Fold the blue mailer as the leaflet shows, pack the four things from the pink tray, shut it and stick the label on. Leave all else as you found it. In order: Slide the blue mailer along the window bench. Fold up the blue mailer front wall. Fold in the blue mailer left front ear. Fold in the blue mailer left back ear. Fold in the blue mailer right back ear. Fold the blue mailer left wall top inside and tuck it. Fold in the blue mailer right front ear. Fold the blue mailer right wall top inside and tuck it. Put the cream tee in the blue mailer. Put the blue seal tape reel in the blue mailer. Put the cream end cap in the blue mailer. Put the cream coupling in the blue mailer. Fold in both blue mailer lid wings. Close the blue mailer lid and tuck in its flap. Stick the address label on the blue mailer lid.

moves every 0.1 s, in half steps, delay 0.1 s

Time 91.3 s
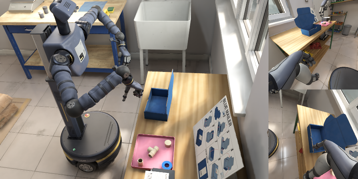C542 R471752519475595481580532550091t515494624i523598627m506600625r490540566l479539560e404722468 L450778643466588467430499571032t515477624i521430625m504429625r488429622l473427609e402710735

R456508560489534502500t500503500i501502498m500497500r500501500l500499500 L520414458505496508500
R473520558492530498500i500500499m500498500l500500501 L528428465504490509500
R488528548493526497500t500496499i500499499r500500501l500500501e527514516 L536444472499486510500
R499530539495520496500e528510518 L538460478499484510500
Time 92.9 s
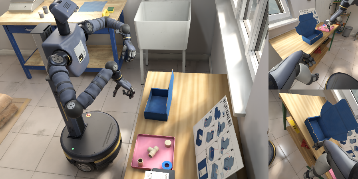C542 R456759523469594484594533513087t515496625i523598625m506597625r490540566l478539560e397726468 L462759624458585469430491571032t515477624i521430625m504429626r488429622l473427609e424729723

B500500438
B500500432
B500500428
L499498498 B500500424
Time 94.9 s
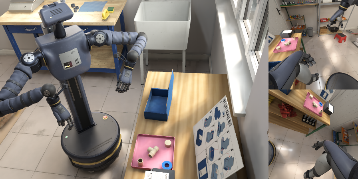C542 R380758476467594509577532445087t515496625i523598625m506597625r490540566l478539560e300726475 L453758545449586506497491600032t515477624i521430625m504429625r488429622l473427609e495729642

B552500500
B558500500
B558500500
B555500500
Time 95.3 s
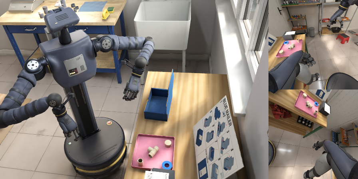C542 R394759454467594510577533445087t515496625i523598625m506597625r490540566l478539560e313726455 L467759523448585507498491600032t515477624i521430625m504429626r488429622l473427609e508729622

B547500501
B536500501
B522500500
B508500501
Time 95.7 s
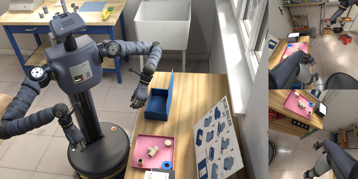C542 R403759440467594510577533445087t515496625i523598625m506597625r490540566l478539560e322726441 L476759509448585507498490600032t515477624i521430625m504429626r488429622l473427609e516730608

B500500508
B499500520
B500500533
L504502499 B500500545
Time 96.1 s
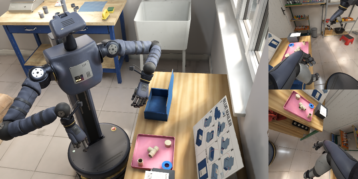C542 R409759442467594508580532449087t515496625i523598625m506597625r490540566l478539560e329726438 L478759515448586504492491599032t515477624i521430625m504429626r488429622l473427609e514730615

R504500499 B500500555
L501498504 B500500563
R499498503 B500500568
R501500502 B500500573
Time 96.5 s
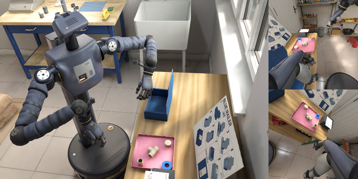C542 R431758448466594501588533465087t515496625i523598625m506597625r490540566l478539560e353726429 L485759533448585494474491596032t515477624i521430625m504429626r488429622l473427609e502729638

B500500576
B500500576
B500500574
L498500501 B500500570
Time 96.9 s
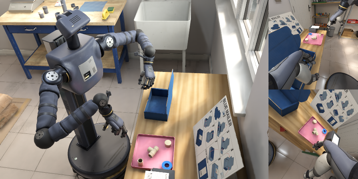C542 R456759461466594493593533486087t515496625i523598625m506597625r490540566l478539560e384726425 L489759556451585483453491588032t515477624i521430625m504429626r488429622l473427609e481729662

B500500564
B500500556
R499500498 B500500547
L499500498 B500500536
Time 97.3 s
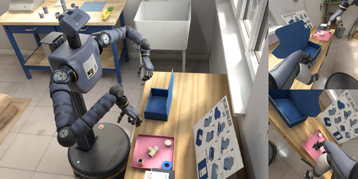C542 R473759474468594488594533502087t515496625i523598625m506597625r490540566l478539560e408726426 L489759574455585474438491578032t515477624i521430625m504429625r488429622l473427609e462729677

B500500524
R498500497 B500500511
L501498497
hold
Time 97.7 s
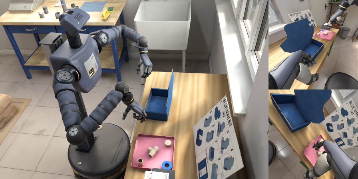C542 R476759478469594486594533507087t515496625i523598625m506597625r490540566l478539560e414726427 L488759578456585472435491575032t515477624i521430625m504429626r488429622l473427609e457729680

hold
L500502500
hold
L500500500
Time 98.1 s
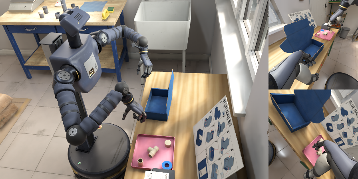C542 R476759478469594486594533507087t515496625i523598625m506597625r490540566l478539560e414726427 L488759578456585472435491575032t515477624i521430625m504429626r488429622l473427609e457729680

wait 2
R508494490496506498500
R519488478491512494500i500499500
R534480464485520488500t500505501i500497501m500497501r500500499l501500499
R544476450479528485500t500502500i500498500m500498500r501500500l501500500
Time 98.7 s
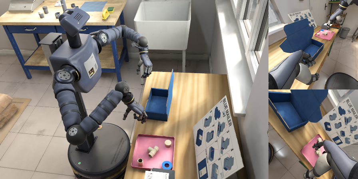C542 R479757474471594484595530499086t515496625i523597625m506597625r490540566l478539560e415724427 L488759578456585472435491575032t515477624i521430625m504429625r488429622l473427609e457729680

R548488445475532483500t500504500i500498500m500497500l500500499
R546508449474534481500t500500499m500498500r500500501l500500501
R540536455472534480500t500504500i500498500m500497500r499500500l500501500
R536560460472534480500t500512501i500493501m500493500r499500497l500501498
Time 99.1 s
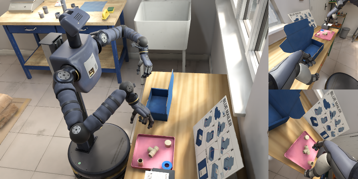C542 R489756463477594473595515471080t515500624i523595626m506594625r490540566l479539560e419725429 L488759578456585472435491575032t515477624i521430625m504429626r488429622l473427609e457729680

R533574462474534481500t500502500i500499500m500499500r500499500l501500500
R532580465475534480500t500510500i500495500m500495500r500500499l500500499
R533584467472534480500t500497499i500500499m500501500r500500502l500499501e522540526
R530578469474530481500t500503500i500499500m500497500r500501500e527536530
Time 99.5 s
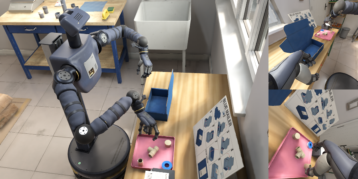C542 R497772454482590460584494447066t515509625i523589626m506589626r490540565l479540559e424734434 L488759578456585472435491575032t515477624i521430625m504429626r488429622l473427609e457729680

R517548482483518489500t500494500m500502500r500500501
R504518495495506496500t500496500
hold
hold
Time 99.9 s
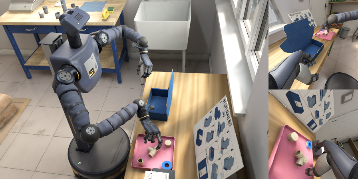C542 R500780450483587454577483439071t515504625i523590626m506590626r490540566l478539559e426737437 L488759578456585472435491575032t515477624i521430625m504429626r488429622l473427609e457729680

R502518499
R503536498
R502542499
R502538499
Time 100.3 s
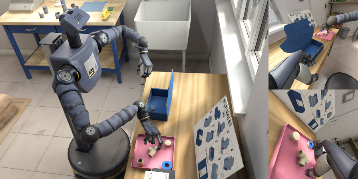C542 R500785450482587454577483439072t515504625i523590626m506590625r490540566l478539559e426739438 L488759578456585472435491575032t515477624i521430625m504429625r488429622l473427609e457729680

R502534499
R503530501
R503516501
R500506500
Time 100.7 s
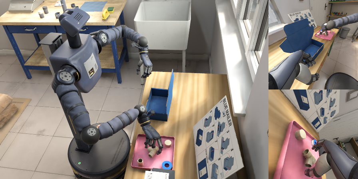C542 R501792450483587454577483439072t515504625i523590626m506590625r490540566l478539559e425742439 L488759578456585472435491575032t515477624i521430625m504429626r488429622l473427609e457729680

hold
Rt500503500i500497500m500496500
R500498500
Rt500501500i500501500m500499500
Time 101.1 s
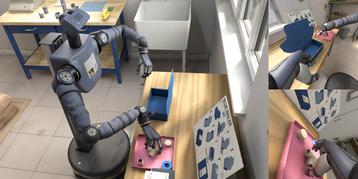C542 R501792450483587454577483439067t515506625i523587626m506587626r490540566l478539559e425742439 L488759578456585472435491575032t515477624i521430625m504429626r488429622l473427609e457729680

Rt500507500i500498500m500497500r500500499l501501499
Rt500501500i500501500m500499500r500501500l501500500
Rt500505500i500497500m500496500r500500499l500500499
Rt500501500i500497500m500498500r500500501l500500501
hold
Rt500501500i500501500m500499500
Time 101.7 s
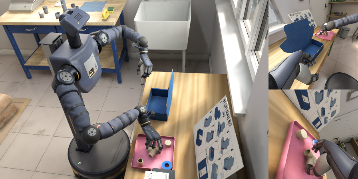C542 R501792450483587454577483439057t515512625i523585626m506583625r490540566l479539560e425742439 L488759578456585472435491575032t515477624i521430625m504429626r488429622l473427609e457729680

Rt500506499i500499499m500496499r500500499l500500499
Rt500499500i500501500m500499500r500500499l501500500
Rt500504500i500497500m500497500l500500499
R500498500t500499500i500496500m500499500r500500501l500500501
Rt500504500i500498500m500498500r500500501l501500500
Rt500502500i500498500m500498500l500500501
hold
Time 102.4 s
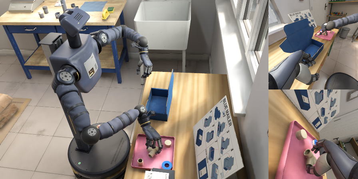C542 R501792450483587454577483439050t515515625i523581626m506579625r490540566l479539560e425742439 L488759578456585472435491575032t515477624i521430625m504429626r488429622l473427609e457729680

Rt500507499i500495499m500496499r500500498l500500499
Rt500501500i500499500m500499500r500500499l501500500
Rt500505500i500497500m500497500r500500499l501500499
Rt499500500i501497500r500500501l500500501
Rt500503500i500498500l499500500
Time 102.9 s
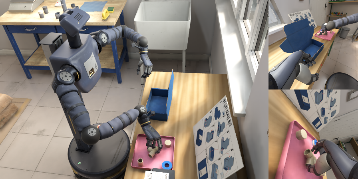C542 R501792450483587454577483439043t515519624i523578625m506576625r490540565l479539559e425742439 L488759578456585472435491575032t515477624i521430625m504429626r488429622l473427609e457729680

R500498500t500499500i500498500l500500501
Rt500501500
Rt500505499i500497500m500497500r500500499l501500499
Rt500502500i500499500m500499500r500500499l500500499
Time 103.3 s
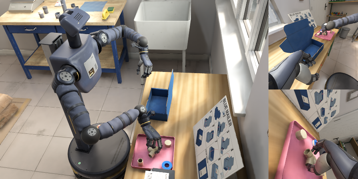C542 R501792450483587454577483439041t515520624i523576625m506575625r490540566l479539560e425741439 L488759578456585472435491575032t515477624i521430625m504429626r488429622l473427609e457729680

Rt500506499i500497499m500497499l500500499
Rt501508499i500495499m500497499r500500497l500500497
R498498501t500503500i500498500m500499500
Rt500502500i500498500m500499500r500500497
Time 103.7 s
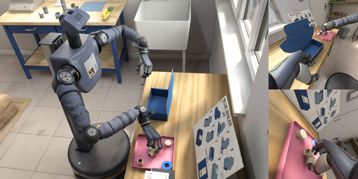C542 R501792450483587454577483439031t515526623i524573625m506571624r490540564l479539557e425741439 L488759578456585472435491575032t515477624i521430625m504429626r488429622l473427609e457729680

R500498500r500500497l501501498
Rt500502500i500496500m500498500l501501498
Ri500497500r500501498
Rl500501499
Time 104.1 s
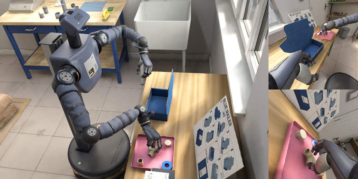C542 R501791450483587454577483439030t515527624i524572625m506570624r490540560l479540555e425741439 L488759578456585472435491575032t515477624i521430625m504429626r488429622l473427609e457729680

hold
Ri500497500
R500502500501498502500t500501500r500500501l500499501
R500504500503498505500t500499500i500498500
R501506497507500507500r500500502l500499502
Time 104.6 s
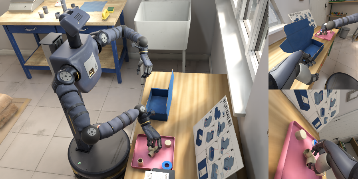C542 R501791450482587454578484439029t515527624i524572626m506570624r490541560l479540555e425741439 L488759578456585472435491575032t515477624i521430625m504429626r488429622l473427609e457729680

R501508497508500509500m500500501
R502508499505500508500t501503499i499496499m500499500
R500508500503500505500t501508499i499494499m500496499r500500499l501500499
Rt502512497i499492498m500494498r500501497l501501498
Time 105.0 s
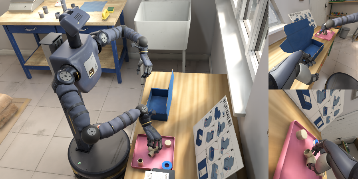C542 R501792450478588458578490438029t514527623i523572625m506569625r490541562l478540556e426741439 L488759578456585472435491575032t515477624i521430625m504429626r488429622l473427609e457729680

Rt503511498
R497502499i500491498r499500497l500501498
R497492499t502506499i500491498r499501497l500500498
R500474500i499490498m500495498l500500498e503484493
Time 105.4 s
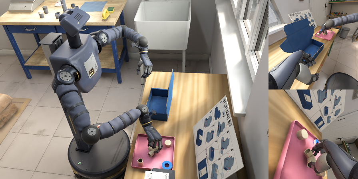C542 R501792450477588458578491439020t516534622i523570625m506566624r490541558l479541553e426741439 L488759578456585472435491575032t515477624i521430625m504429626r488429622l473427609e457729680

R499456503500498500500t500503500i499492499m500498500l500501498e506476491
R497448514500490500500t500504499r500501499
R495452532500480500500t500505499m500499500r500501499
R492460550500468500500t500504499m500499500
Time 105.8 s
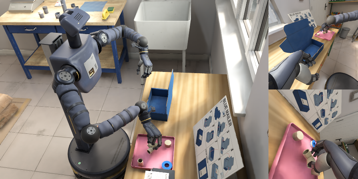C542 R501783452480588457582491443018t516533623i523568625m506563623r490543556l478542551e426736437 L488759578456585472435491575032t515477624i521430625m504429625r488429622l473427609e457729680

R491468568498456501500t500503500i500495499
R491474578499450503500t500504499i500494498
R489474581501448502500i499494499
R489474581502446499500t500501500i499496499m500501501e495484492
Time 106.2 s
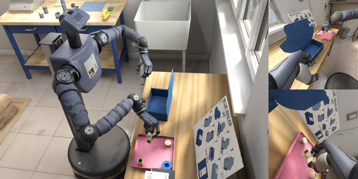C542 R499776467494588452596491473018t516532623i524567625m506563624r490543556l478542551e425734435 L488759578456585472435491575032t515477624i521430625m504429625r488429622l473427609e457729680

R487476580500446500500t500503499i499495499m500500501e496484491
R489476579500446500500t500504499m500499500e501486494
R490476580501446502500t500506499e502488496
R494476578501446502500i500494499m500498499e506486498
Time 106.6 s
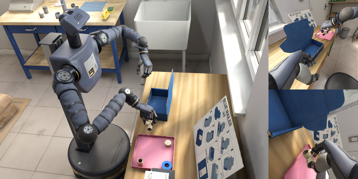C542 R498770485514588454599491514018t515532623i523567625m506563624r490543556l478542551e425731434 L488759578456585472435491575032t515477624i521430625m504429626r488429622l473427609e457729680

R500480577502448499500t500507498e509484499
R506488572502448499500t501507498i499492498m500498499e510488501
R516492568501446502500i499497499m500499500
R525500565501446502500t499491502i500503501m500503502r500498507l501498506
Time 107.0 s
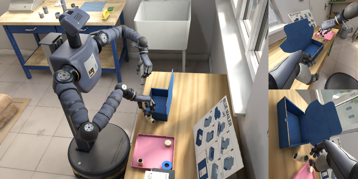C542 R499767502531588463585491551007t516538622i523560624m506561623r490543556l478542551e428728435 L488759578456585472435491575032t515477624i521430625m504429626r488429622l473427609e457730680

R535504561502448499500
R526504536502468499500t499492502i501503501
Rr500500502
Rr500500502l500500502
